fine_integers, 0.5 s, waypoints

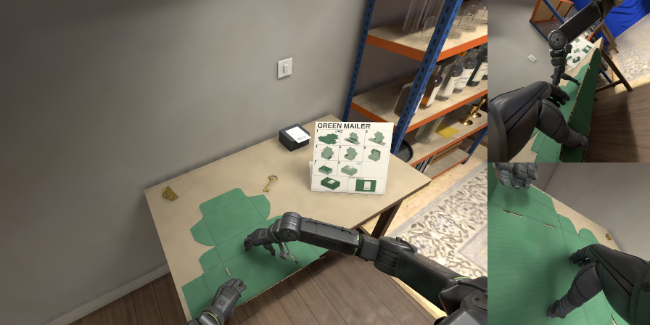R 561 -32 793, 2 2 -100, 68 74 3, 81, tips 12 -10 103, 18 89 104, 3 90 105, -11 90 102, -24 88 86. L 440 118 833, 21 -33 -92, -51 77 -39, 70, tips 13 2 105, 18 -81 105, 3 -80 105, -10 -81 102, -23 -82 89. Base. Camera 145 184 1672, 67 -30 -68, -47 -88 -8
56106,-3193,79295,11354,29111,387,8060,1248,-960,10271,1764,8921,10417,305,9018,10526,-1053,8998,10215,-2366,8789,8573,43957,11820,83303,-8533,28563,-5754,7004,1268,203,10456,1760,-8086,10506,339,-8036,10541,-1043,-8083,10218,-2297,-8163,8907,0,0,0

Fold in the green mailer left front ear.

56037,-3447,78205,11513,29247,13,7158,1288,-534,10359,1776,8898,10428,243,8032,10779,-1056,8989,10218,-2367,8783,8577,48976,7236,84801,-6005,29530,-5724,6517,1278,-266,10519,1760,-7686,10606,339,-7936,10541,-1043,-7483,10218,-2297,-7663,9107,-3,0,5
